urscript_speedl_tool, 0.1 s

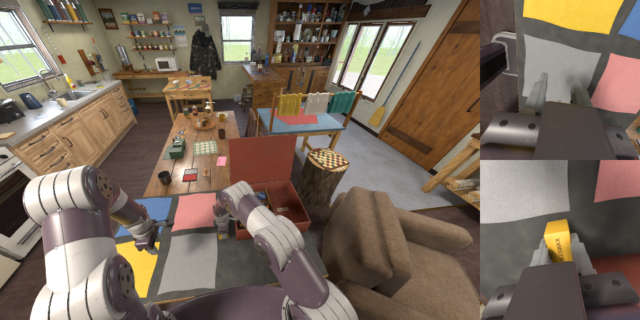R -86 858 422, 0 100 -1, -16 0 99, 34. L -343 692 285, 0 100 0, -13 0 99, 40. Base. Camera 894, 0 63 77, 100 0 0

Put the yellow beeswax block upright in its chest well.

speedl(in_tool([0.000, -0.001, -0.070, 0.00, 0.00, 0.00]), a=5) # right
rq_move(171) # right
speedl(in_tool([0.000, 0.000, 0.000, 0.00, 0.00, 0.00]), a=5) # left
rq_move(148) # left
set_base([0.000, 0.000, 0.00])
